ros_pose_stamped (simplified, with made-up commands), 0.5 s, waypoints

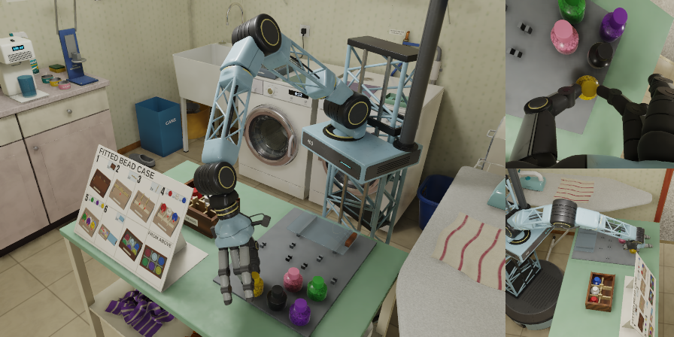R 698 373 890, -16 40 -90, 73 66 17, 24, tips 0 -26 176, 30 107 170, 0 22 178, -30 107 170. Camera 1099 1036 1670, -45 -74 -51, -86 51 1
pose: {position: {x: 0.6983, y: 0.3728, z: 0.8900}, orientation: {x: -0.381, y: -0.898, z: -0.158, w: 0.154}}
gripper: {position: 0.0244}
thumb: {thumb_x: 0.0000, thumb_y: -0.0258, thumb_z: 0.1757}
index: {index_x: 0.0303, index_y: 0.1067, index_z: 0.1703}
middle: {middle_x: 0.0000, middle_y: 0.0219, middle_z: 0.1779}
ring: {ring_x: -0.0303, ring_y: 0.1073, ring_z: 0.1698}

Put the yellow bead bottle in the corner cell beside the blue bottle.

pose: {position: {x: 0.6916, y: 0.3419, z: 0.9400}, orientation: {x: -0.423, y: -0.878, z: -0.171, w: 0.146}}
gripper: {position: 0.0102}
thumb: {thumb_x: 0.0000, thumb_y: -0.0183, thumb_z: 0.1736}
index: {index_x: 0.0303, index_y: 0.0987, index_z: 0.1753}
middle: {middle_x: 0.0000, middle_y: 0.0115, middle_z: 0.1748}
ring: {ring_x: -0.0303, ring_y: 0.0982, ring_z: 0.1752}
